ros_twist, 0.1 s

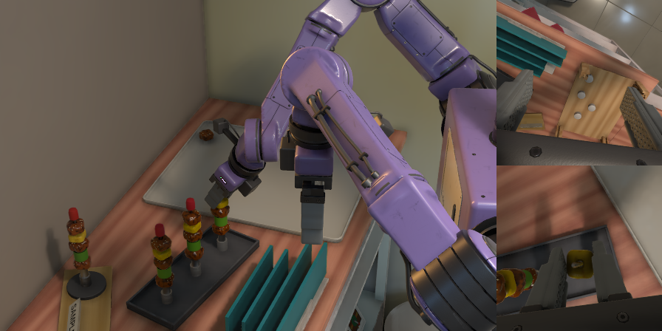R 542 -216 142, 46 -30 -84, -55 -84 0, 29. L 341 165 402, 0 0 -100, 0 100 0, 94. Base. Camera 313 1070 1089, 11 -82 -56, -99 -11 -3

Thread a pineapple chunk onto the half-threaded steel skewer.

right_twist: {linear: {x: 0.000, y: 0.000, z: 0.000}, angular: {x: -0.02, y: 0.01, z: 0.01}}
right_gripper: {position: 0.048}
left_twist: {linear: {x: 0.000, y: 0.000, z: 0.000}, angular: {x: 0.00, y: 0.00, z: 0.00}}
left_gripper: {position: 0.094}
cmd_vel: {linear: {x: 0.000, y: 0.000}, angular: {z: 0.00}}
